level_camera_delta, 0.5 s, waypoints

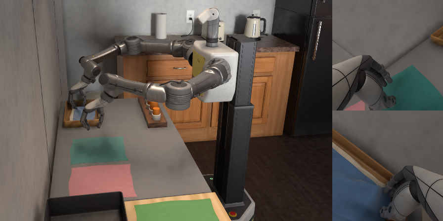R -493 825 2081, 8 100 2, -97 8 -21, 30, tips 15 27 134, 25 73 136, 6 74 135, -11 75 132. L -320 741 1614, -1 100 -1, 98 1 21, 30, tips 15 -28 134, 25 -74 135, 6 -74 135, -11 -75 131. Base. Camera 853, 1 38 93, 100 -3 0

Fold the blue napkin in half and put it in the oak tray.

R499496500500500500511t499494500i500509500m500507500r500506500 L500500499500500500512t499507500i500493500m500493500r500493500 B500500500
